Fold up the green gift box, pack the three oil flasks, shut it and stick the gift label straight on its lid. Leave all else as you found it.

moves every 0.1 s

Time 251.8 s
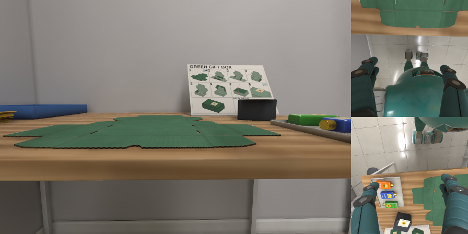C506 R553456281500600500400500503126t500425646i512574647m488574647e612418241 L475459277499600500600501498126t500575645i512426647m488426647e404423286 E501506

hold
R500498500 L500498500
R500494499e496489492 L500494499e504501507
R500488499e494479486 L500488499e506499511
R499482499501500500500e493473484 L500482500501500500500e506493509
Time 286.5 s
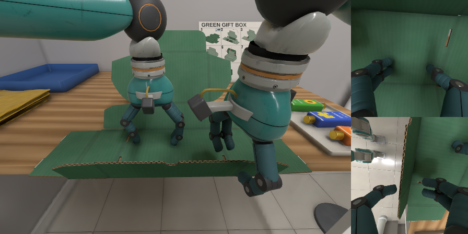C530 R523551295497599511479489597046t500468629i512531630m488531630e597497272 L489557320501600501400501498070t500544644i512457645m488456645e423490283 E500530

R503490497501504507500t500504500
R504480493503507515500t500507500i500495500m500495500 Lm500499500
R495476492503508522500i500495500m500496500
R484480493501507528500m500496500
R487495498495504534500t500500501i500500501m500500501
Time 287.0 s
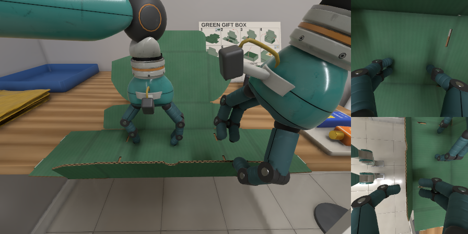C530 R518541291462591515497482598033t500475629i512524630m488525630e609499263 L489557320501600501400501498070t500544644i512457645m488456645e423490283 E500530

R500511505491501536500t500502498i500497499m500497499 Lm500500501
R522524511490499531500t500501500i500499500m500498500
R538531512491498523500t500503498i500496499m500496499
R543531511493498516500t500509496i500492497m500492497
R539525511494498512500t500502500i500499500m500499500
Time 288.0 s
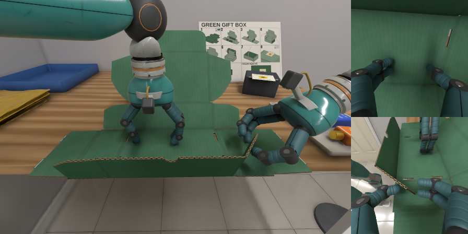C530 R533552308425566499498500600031t500475630i512523630m488522630e618509245 L489557320500600501400501498070t500544644i512457645m488456645e423490283 E500530

R473496517500500486500 Li500497501
R472498513500500484500 Lm500501500
R472500509500500484500 Lt500497500
R473503504500501485500
R474505498500501487500e479490524
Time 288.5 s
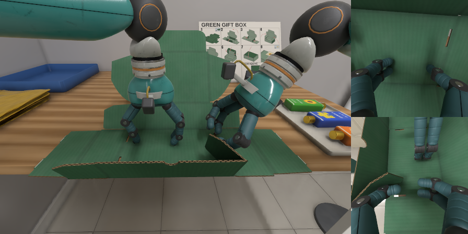C530 R518552313446584499499501600030t500476629i512523630m488522630e606503263 L489557320501600501400501498070t500544644i512457645m488456645e423490283 E500530

R479505494500500492500t500501500e485495514 Lm500502500
R485504493e492501505
R493503495
R501502498
R520501501500501502500
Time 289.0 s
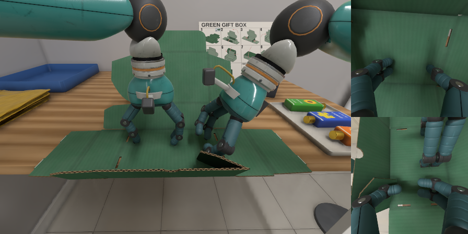C530 R514553311450586499498501600029t500477629i512523630m488522630e602502266 L489557320501600500400501498070t500544644i512457645m488457645e423490283 E500530

R540500503500502505500
R550500504500502506500
R551499507501502507500t500499500
R548501515501502508500
R544502523500502509500
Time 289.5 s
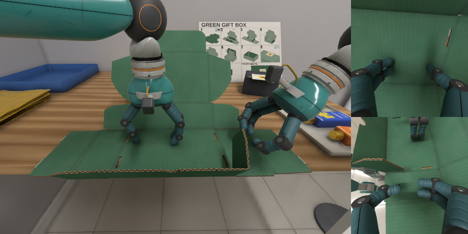C530 R540553315439579502503500600030t500476629i512523630m488522630e617501253 L489557320501600501400501498070t500544644i512457645m488457645e423490283 E500530

R538504531500503510500
R531505537500503511500
R522506540500503510500
R515506541501503508500
R507506540501502506500
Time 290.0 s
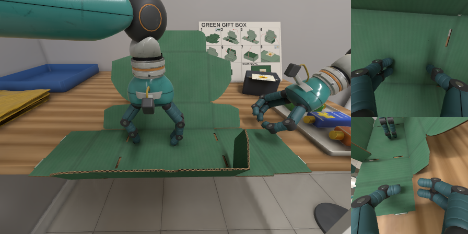C530 R553555335426567505508500600030t500476629i512523630m488522630e611505258 L489557320501600501400501498070t500544644i512457645m488457645e423490283 E500530

R499505536500502505500 Li500497501
R485504524 Lt500497500
R472504510
R463503503e492503504
R462501499500500500500e493503503
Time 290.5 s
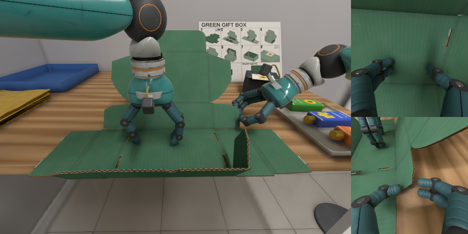C530 R543556343424564506509501600030t500476629i512523630m488522630e598506267 L489557320501600501400501498070t500544644i512457645m488457645e423490283 E500530

R478496489500495500500 L499510499500501501500
R496492478500489500500
R502489474500486500500
R496487474500484499500i500499500 Lt500498500
R487487477501483493500
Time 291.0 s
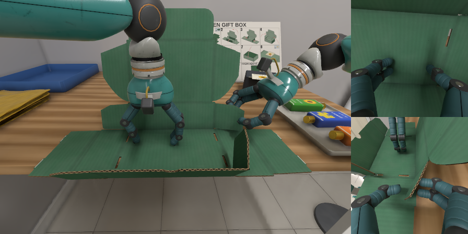C530 R536551331426566489486500599031t500476629i512524631m488522630e601505266 L489557320501600501400501499070t500544644i512457645m488457645e423490283 E500530

R480489480502486487500i500498500
R472493483502498484500
R462496486502509484500
R456500491502514486500t500502499i500497501 Li500494502m500498501
R456504498501513489500i500498502e483493515 Li500491502m500496501
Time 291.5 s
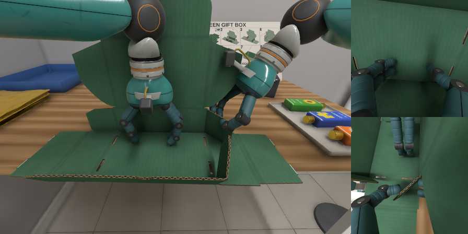C530 R522549325447585497495500600030t500476629i512524629m488522630e601499269 L488557320500600501400500499065t500545644i512463645m488461645e423490283 E500530

R464508504500507493500t500501500 Li500489502m500495501
R473510506 Li500487502m500494501
R483508504i500500504 Li500486501m500494501
R491506500499499501500i500503506 Li500485501m500494501
R510501495499497504500i500505508 Li500483501m500493501
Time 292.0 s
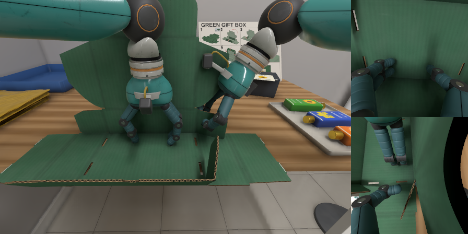C530 R516550327448585500499500600027t500476629i512519627m488522630e595499273 L488557321501600501400501499066t500544644i512460645m488460645e422490283 E500530

R531497491498495508500i500506508 Li500484501m500492501
R549496495498495512500i500503504 Lt500498501i500485501
R556497499499495515500i500501500 Lm500493501
R552501500499495516500i500499498
R543503498499495515500i500498497 Lm500494500
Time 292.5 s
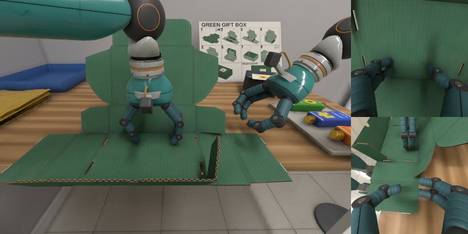C530 R540548324429570492490501599030t500476629i512524633m488522630e609503261 L489557320501600501400501499071t500543644i512454645m488457646e423490283 E500530

R528503498499496511500 Li500491500
R515503500 Lt500499500i500492500
R505502501500499501500i500500499 Li500493501
Lm500498500
Li500494501m500499500
Li500494501
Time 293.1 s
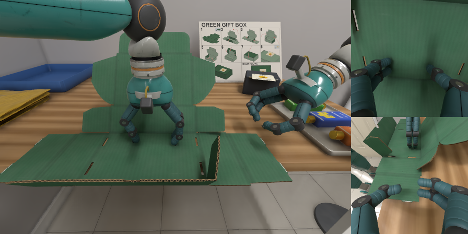C530 R546549323424564490487500599029t500476629i512523631m488522630e611505258 L489557320501600501400501499073t500544644i512454645m488453645e423490283 E500530

R500501499501499500500t500496500i500504500m500505500 Li500495501m500501500
R500503493506492499500t500491500i500509500m500509500 L501510498
R501505486513485497500i500508500e508497494 Li500495501m500502500
R502506480518480496500e512496490 Li500496501m500502500
R504508477521478495500 Lm500503500
